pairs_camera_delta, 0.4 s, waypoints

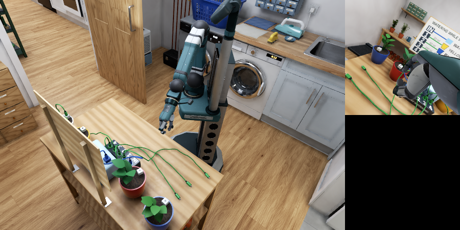R -29 87 1110, -2 93 36, -54 30 -79, 13, tips 17 27 106, 17 67 108, 6 43 74. Base. Camera 1038, 4 -73 -69

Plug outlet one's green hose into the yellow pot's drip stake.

position x=+116 y=+95 z=+31 rotation rx=-1.4 ry=+9.9 rz=-12.9 thumb thumb_x=+0 thumb_y=+0 thumb_z=+0 index index_x=+0 index_y=+0 index_z=+0 middle middle_x=+0 middle_y=+0 middle_z=+0
